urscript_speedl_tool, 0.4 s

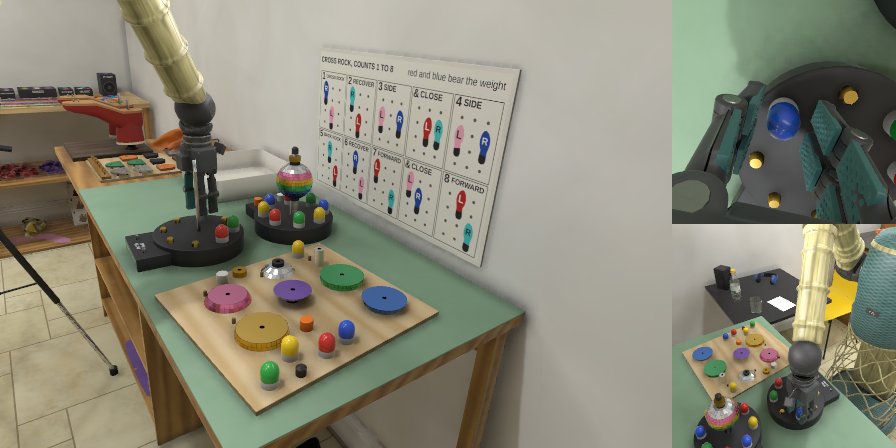R -306 407 1038, 0 100 1, 69 1 -72, 42. Camera 1305, 2 39 92, 100 -5 0

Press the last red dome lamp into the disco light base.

speedl(in_tool([0.010, 0.054, -0.206, 0.00, 0.00, 0.00]), a=5)
rq_move(159)
